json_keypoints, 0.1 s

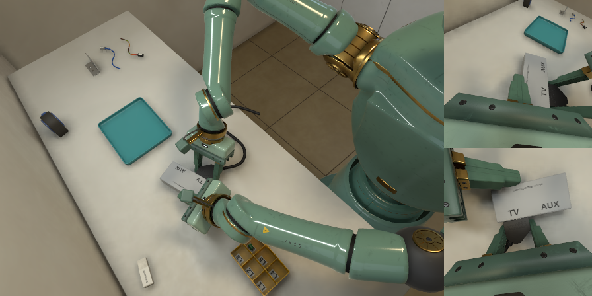R 530 -310 16, 37 13 -92, 33 -94 0, 46. L 614 -289 31, 26 -79 -56, -94 -33 4, 0. Camera 648 23 695, -24 -46 -85, -78 62 -11
{"right": {"points": [484.6, -325.1, 126.7, 518.5, -278.7, 16.3, 540.5, -340.7, 16.6]}, "left": {"points": [583.8, -193.9, 97.7, 605.0, -292.2, 31.5, 623.9, -285.5, 30.7]}}

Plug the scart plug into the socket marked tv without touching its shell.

{"right": {"points": [483.1, -327.6, 125.8, 521.2, -285.6, 16.5, 539.8, -338.3, 17.0]}, "left": {"points": [583.4, -198.3, 97.4, 599.9, -296.7, 30.1, 619.0, -290.7, 28.9]}}
